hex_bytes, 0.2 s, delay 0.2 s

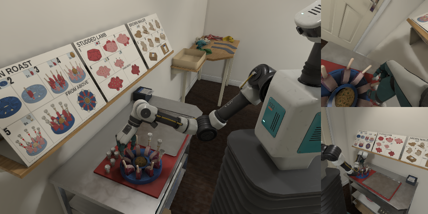R -137 735 740, -3 100 4, -68 1 -74, 25, tips 15 19 125, 15 75 126, 6 44 74, -10 40 66, -21 39 60. Base. Camera 884, 2 54 84, 100 -3 0

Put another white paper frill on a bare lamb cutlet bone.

6E58D695480C8519E9BC1800800800800800800800800800800800800800800800800800800
